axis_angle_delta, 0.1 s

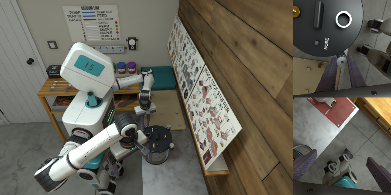R 359 -338 1295, 0 0 -100, -72 -70 0, 128. L 349 90 1057, 0 0 -100, -87 -49 0, 25. Base. Camera 481 -702 1997, -11 75 -66, 99 15 -1

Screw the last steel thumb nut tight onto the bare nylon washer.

right position: 0.0 0.0 0.0
left position: 0.1 0.0 0.0; rotation: -0.05 -0.08 -1.00 5.5; gripper: 4.0
base: 0.0 0.0 0.0
